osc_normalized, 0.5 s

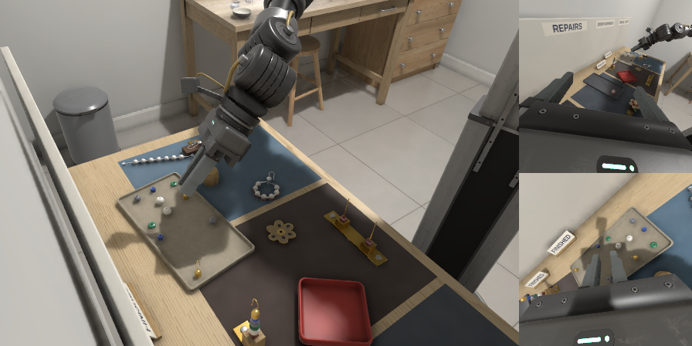R 541 -381 77, 65 -20 -74, -56 -78 -28, 19. L 604 259 214, 24 -94 -24, -97 -23 -7, 110. Base. Camera 842 -10 507, -61 -46 -65, -63 77 4

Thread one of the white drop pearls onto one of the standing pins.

[0.120, -0.157, -0.069, -0.301, 0.190, 0.403, 0.66, 0.000, 0.000, 0.000, 0.000, 0.000, 0.000, -1.00, 0.000, 0.000, 0.000]
